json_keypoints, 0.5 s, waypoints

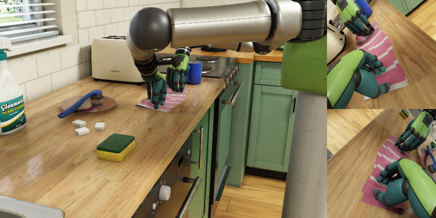R 546 -88 15, 0 0 -100, -25 97 0, 20, tips 15 31 123, 21 64 125, 4 67 125, -12 64 122, -27 65 109. L 507 134 16, 0 0 -100, -26 97 0, 27, tips 15 -26 124, 21 -68 125, 4 -68 125, -12 -69 122, -27 -71 109. Camera -150 1097 391, 52 -79 -32, -83 -55 1
{"right": {"points": [546.1, -88.4, 134.9, 551.3, -107.4, 14.9, 541.2, -68.7, 15.0], "thumb": [15.4, 30.8, 123.0], "index": [20.9, 64.3, 124.7], "middle": [4.0, 67.4, 124.6], "ring": [-12.3, 64.0, 121.6], "little": [-27.4, 65.3, 109.5]}, "left": {"points": [506.4, 134.4, 135.7, 500.5, 157.3, 15.7, 512.7, 111.5, 15.7], "thumb": [14.8, -25.7, 124.2], "index": [21.0, -68.0, 125.3], "middle": [4.3, -68.1, 125.2], "ring": [-12.4, -68.7, 121.5], "little": [-27.5, -71.2, 108.8]}}

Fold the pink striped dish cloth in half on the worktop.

{"right": {"points": [547.9, -94.3, 133.9, 552.7, -112.8, 13.9, 543.0, -75.6, 13.9], "thumb": [15.7, 29.9, 124.0], "index": [20.9, 61.6, 124.3], "middle": [4.0, 64.6, 125.4], "ring": [-12.3, 59.0, 121.6], "little": [-27.4, 62.0, 109.4]}, "left": {"points": [505.8, 135.7, 131.6, 498.9, 160.8, 11.6, 512.4, 110.4, 11.7], "thumb": [15.9, -20.7, 125.2], "index": [20.8, -68.0, 125.6], "middle": [4.4, -68.2, 125.2], "ring": [-12.4, -69.3, 121.5]}}
